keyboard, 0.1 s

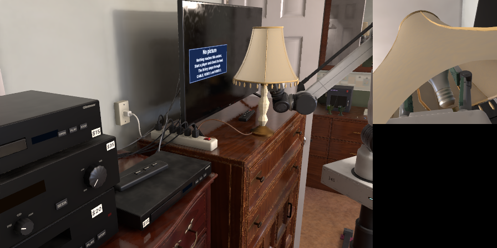R 321 131 1280, -40 -84 -37, -87 22 43, 57. Base. Camera 1693, -1 30 95, 100 2 0

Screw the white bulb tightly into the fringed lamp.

> s1 x5
